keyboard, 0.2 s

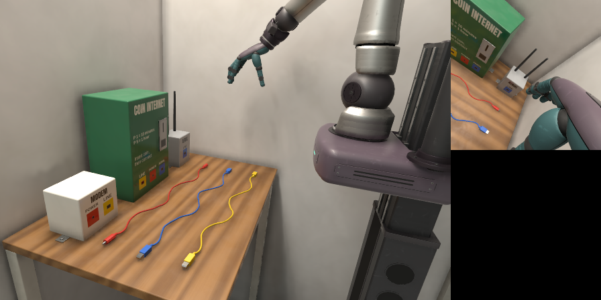R 80 94 986, 0 100 0, -95 0 31, 96, tips 15 -12 123, 21 106 124, 4 106 125, -13 107 122, -28 104 102. Camera 464, 2 34 94, 100 -6 0

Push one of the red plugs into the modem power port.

> f11
